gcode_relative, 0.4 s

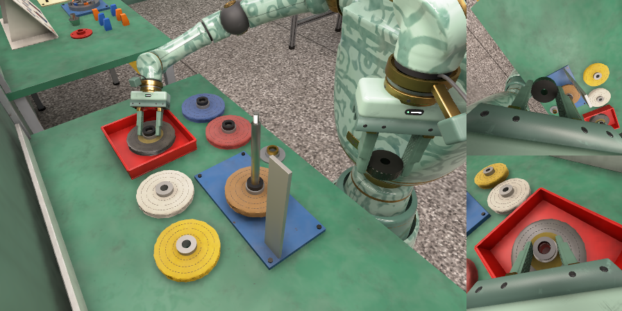R 609 -363 41, 33 65 -68, 89 -45 0, 45. L 342 234 346, -1 0 -100, 85 -52 -1, 45. Base. Camera 642 450 675, -25 -67 -70, -92 38 -4

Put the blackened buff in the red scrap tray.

T1 G91 G1 X-0.4 Y0.2 Z-5.2 A0.0 B0.0 C0.0 S35.0
T2 G91 G1 X0.0 Y0.0 Z0.0 A0.0 B0.0 C0.0 S35.1
